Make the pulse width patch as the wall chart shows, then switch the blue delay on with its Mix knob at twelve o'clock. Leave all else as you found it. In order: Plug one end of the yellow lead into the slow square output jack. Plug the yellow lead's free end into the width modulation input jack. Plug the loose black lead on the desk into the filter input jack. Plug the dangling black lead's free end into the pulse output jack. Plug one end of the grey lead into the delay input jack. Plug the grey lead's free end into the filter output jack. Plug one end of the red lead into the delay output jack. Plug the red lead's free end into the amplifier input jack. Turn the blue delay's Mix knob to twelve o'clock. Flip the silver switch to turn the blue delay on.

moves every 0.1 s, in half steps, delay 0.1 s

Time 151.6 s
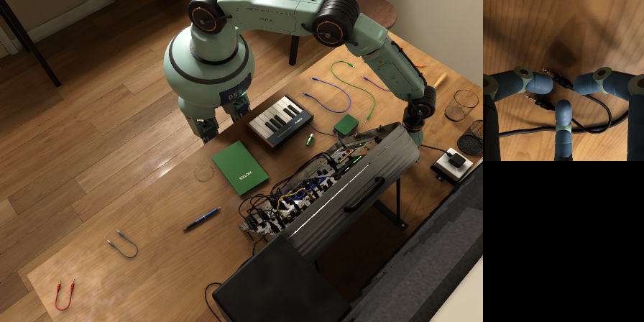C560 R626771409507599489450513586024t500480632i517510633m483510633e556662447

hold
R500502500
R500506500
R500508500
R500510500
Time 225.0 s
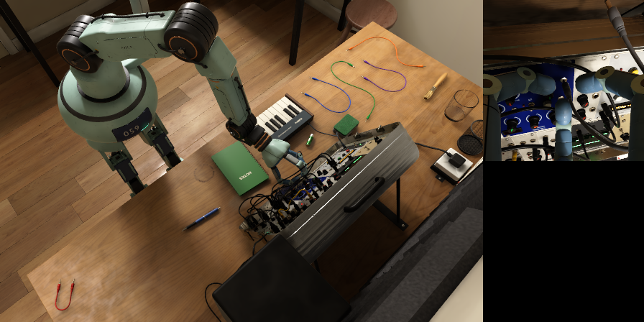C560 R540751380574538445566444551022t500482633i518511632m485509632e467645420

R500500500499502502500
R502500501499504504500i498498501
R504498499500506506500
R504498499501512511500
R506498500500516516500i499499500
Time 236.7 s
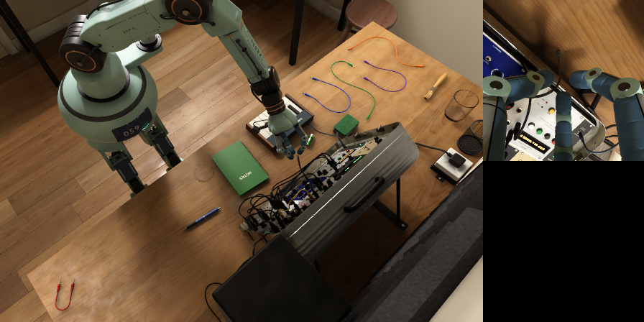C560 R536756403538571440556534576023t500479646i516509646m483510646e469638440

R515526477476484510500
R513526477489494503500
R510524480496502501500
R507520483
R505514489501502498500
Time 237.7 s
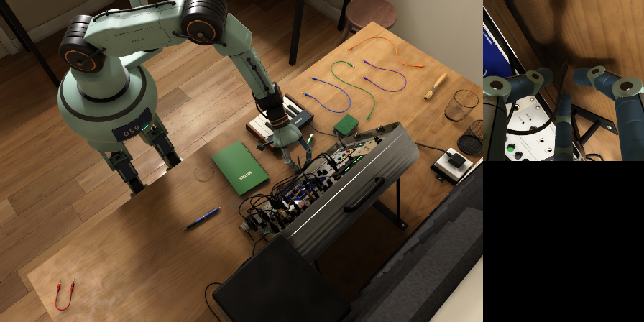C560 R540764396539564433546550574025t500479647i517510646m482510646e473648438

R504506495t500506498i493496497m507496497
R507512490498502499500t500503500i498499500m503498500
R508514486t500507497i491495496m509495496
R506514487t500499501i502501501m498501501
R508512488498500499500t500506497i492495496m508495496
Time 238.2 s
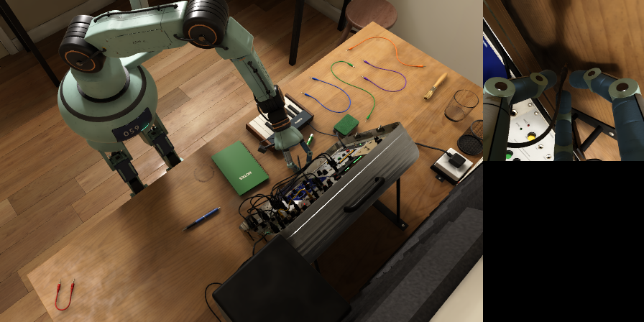C560 R541766393538563432546550573011t500486645i511507645m489507645e474652437

R506510487498502499500t500497502i504502503m496502503
R504508493m497502502
Ri505503503
Ri504503502
Ri504503501m498501500
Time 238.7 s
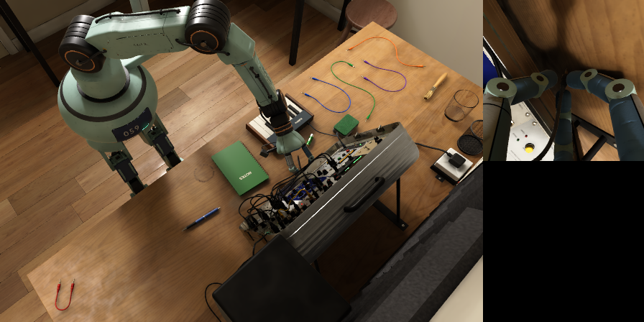C560 R542768392538562431547551572014t500483647i511506646m487508646e474654436

Rt500505500i498500501m503498500
Ri498499501
Rt500506500i498499501
Rt500505500i496498500m504497500
Rt500505500i496498500m504497500
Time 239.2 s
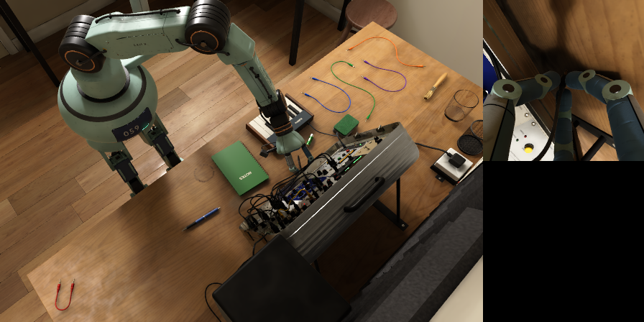C560 R542768392538562432547551572007t500489647i510505647m489507646e475654437

Rt500501500i499500500
Rt500504497i495497497m504497497
Rt500511494i487492491m512493492
Rt500516490i481489486m518490487
Rt500513493i485491490m514492491
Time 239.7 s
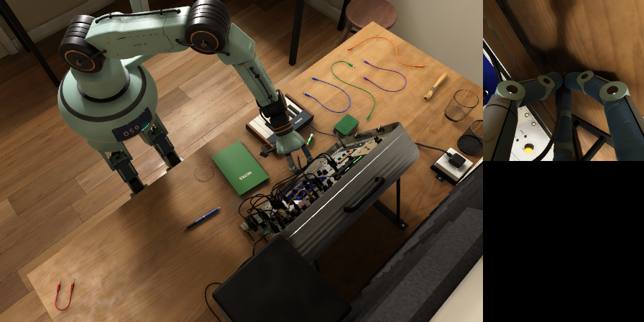C560 R542768392538562432547551572003t500491646i508505646m491505646e475654436

hold
hold
Ri485490490m514491490
Rm515491490
Rt500513493
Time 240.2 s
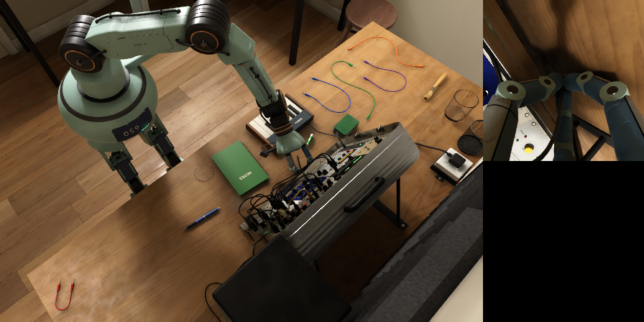C560 R542768392538562432547551572002t500491646i507504646m492505646e475654436

Ri484490489
Rm516490490
Rt500514492i483489488m516490489
Rm517490489
Rt500515492m517490488
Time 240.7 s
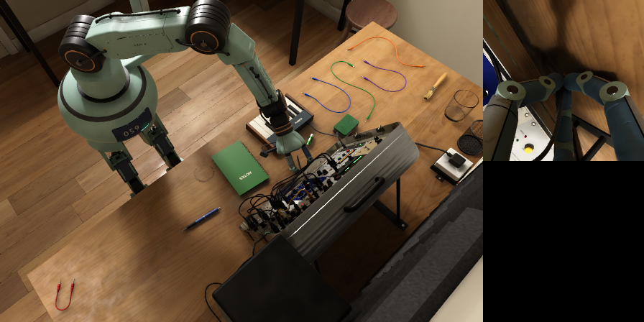C560 R542768392538562432547551572002t500491646i507504646m492505646e475654437

hold
R498498501t500515491i482488487m518489487
R493494509t500516491
R487490515i481488486m519489487
R486486521
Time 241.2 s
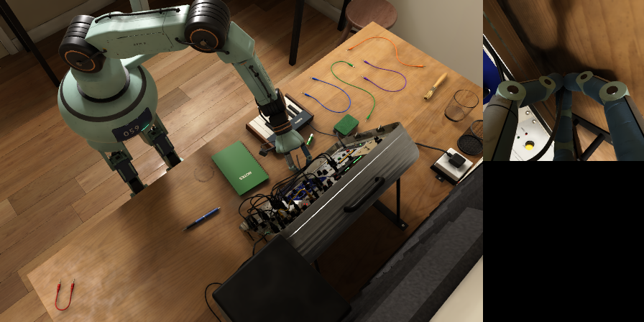C560 R541767393538562432547551572002t500491646i507504646m492505646e474652437

R485482525501500498500
R482476528504498485500
R478474527508498471500
R478470527510498465500
R483468524512502464500
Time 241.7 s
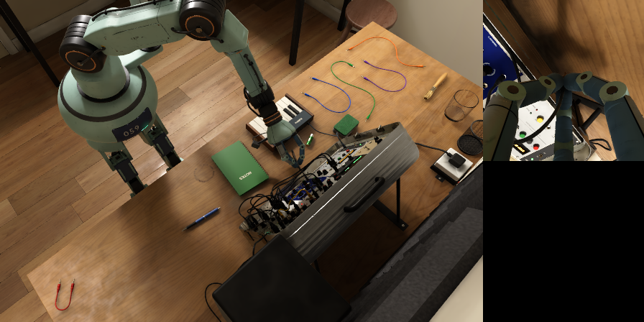C560 R536760401550558435554538575002t500491646i507504646m492505646e471644440

R494464521522520458500
R502460515532540451500
R506458510539548449500
R509452505540552445500
R509452496544554440500
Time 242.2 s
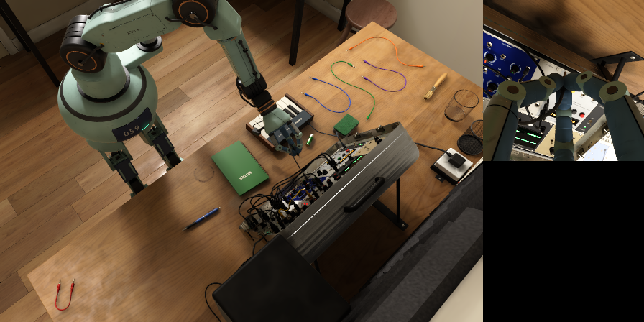C560 R536749404552553433583486554002t500491646i507504646m492505646e468636443

R511452489550558431500
R512452480552560427500
R511452476552562425500t500516490m519488486
R511450470554560426500
R508450465558558427500
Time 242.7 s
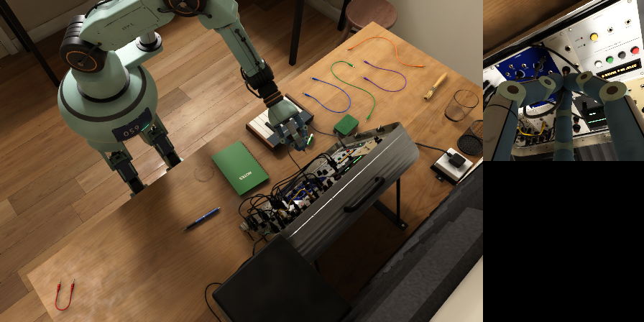C560 R539736399549552430561422486002t500492646i507504646m492505646e463628441

R505452460558556427500
R504452455556556426500
R503452453554552432500
R503454451553546438500
R503460451552546440500
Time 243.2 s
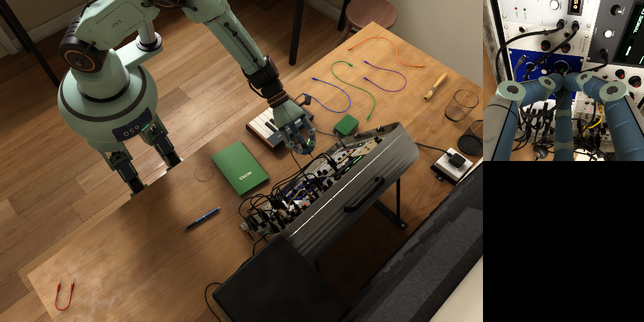C560 R540722387550556434485430430002t500492646i507504646m492505646e455619435

R505468452549544445500
R510482457534530462500
R514494464517514478500
R517498469510508488500
R518500474508508492500
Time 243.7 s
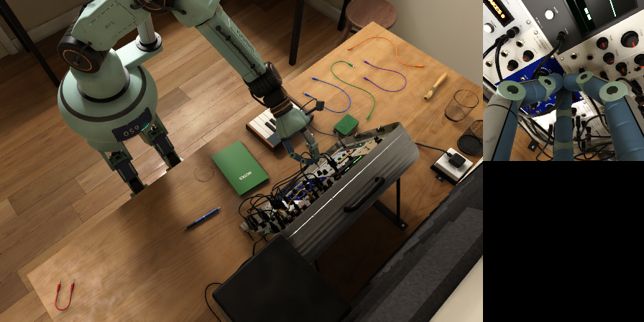C560 R543718376552557437449461423002t500492646i507504646m492505646e452618429

R515504477504504493500
R513508483
R509506490500500500500
hold
hold
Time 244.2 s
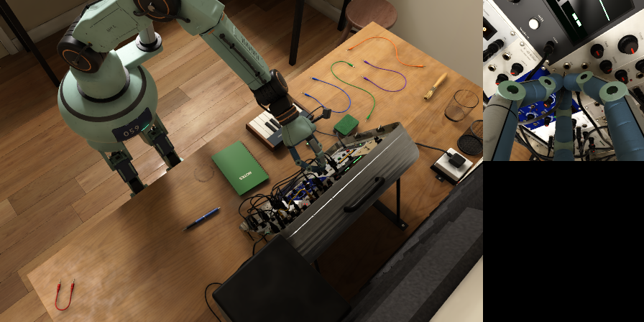C560 R546719372553557437446465423002t500492646i507504646m492505646e454621427

hold
R502500499
R505500497
R508502494
R508502494
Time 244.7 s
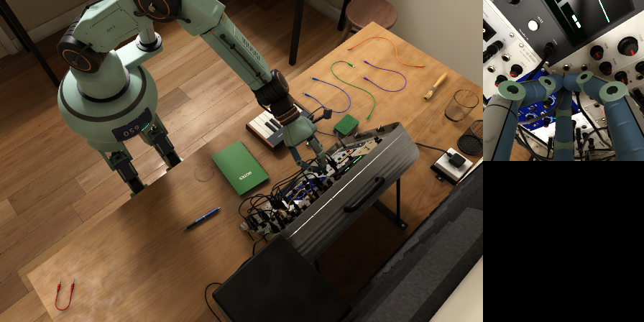C560 R547719371553557437446465423002t500492646i507504646m492505646e455622427

R504502495
R501504496
R501504496
R499504496
R500504494
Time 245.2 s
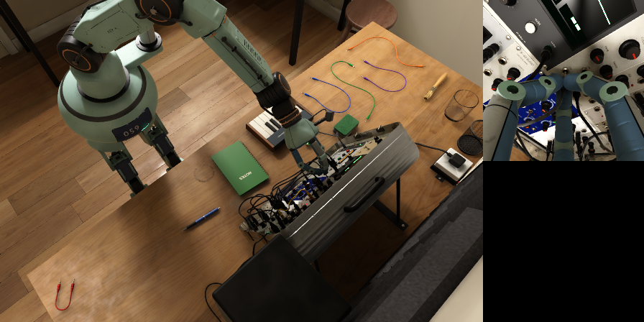C560 R547720370553557437446465423002t500492646i507504646m492505646e455623426

R502506494
R504506495
R505504495
R505504495
R506504493
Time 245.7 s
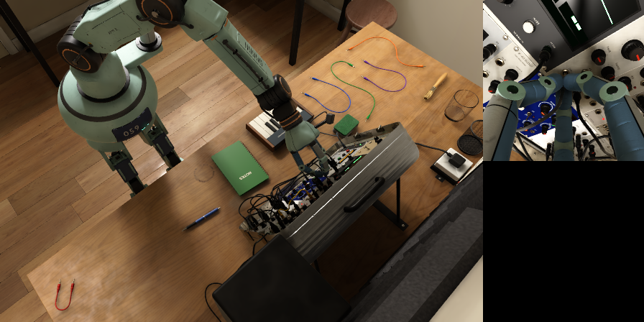C560 R548721369553557437446465423002t500492646i507504646m492505646e456624425

R506504493
R504504495
hold
hold
hold
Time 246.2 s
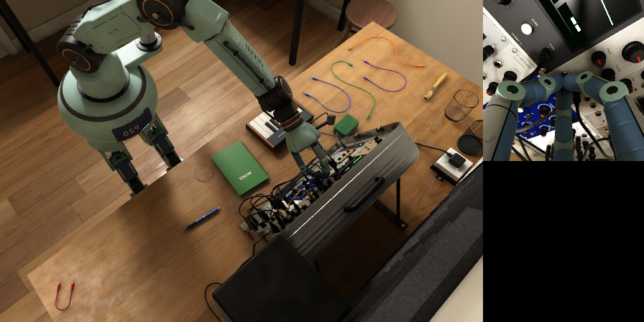C560 R549721368553557437446465423002t500492646i507504646m492505645e456624425

R506506493
R508508492
R507508491
R507508490
R510510488
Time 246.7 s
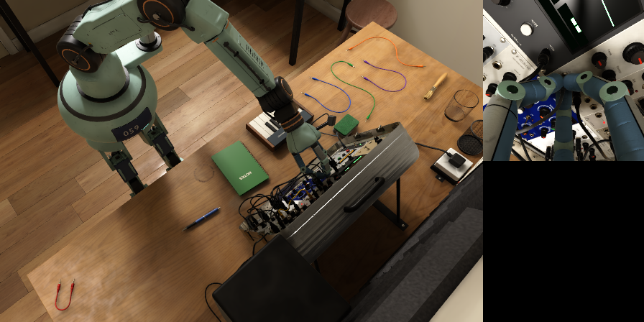C560 R549722368553557437447465423001t500492646i507504645m492505645e457625425

hold
R507508490
R509508490
R509510490
R510510488
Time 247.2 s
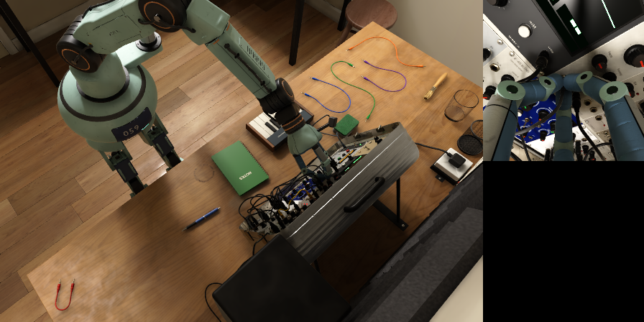C560 R550722367553557437447465423001t500492646i507504645m492505645e457626424

R510512486
hold
R512512487
hold
hold
R507510490t500514492i483490488m517490488
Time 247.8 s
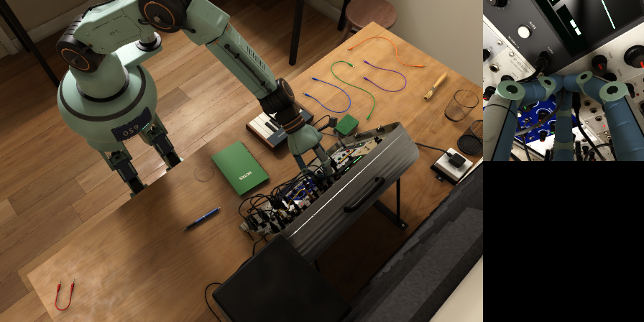C560 R550722367553557437447465423001t500492645i507504645m492505645e457626424

R504506495t500505497i492496495m508495495
R501502498t500496500i503502500m498501500
R498500501t500492501i507504501m494503501
Rt500492501i508504502m494504502
R499500502t500493502m494503502
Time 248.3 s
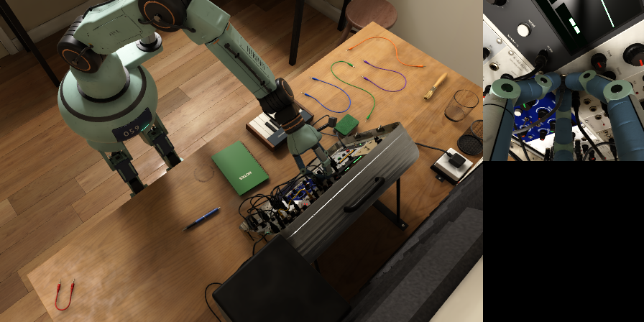C560 R549722367553557437446465423013t500485646i512507646m488507646e457625424

Rt500495501i502501501m498501501
hold
R499498502
R497498503
R496498505t500499500
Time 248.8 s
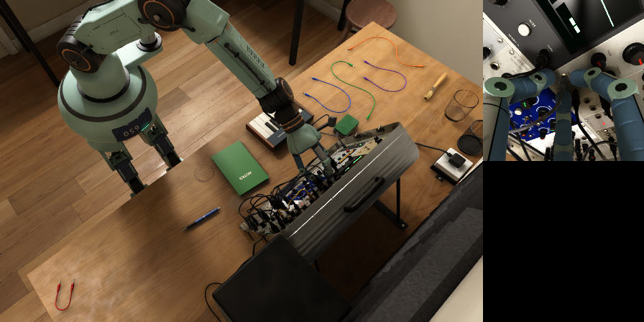C560 R549722367553557437446465423018t500481647i514508647m486508647e456625425

Rt500500501
R499498502t500501500
hold
hold
Rt500501500
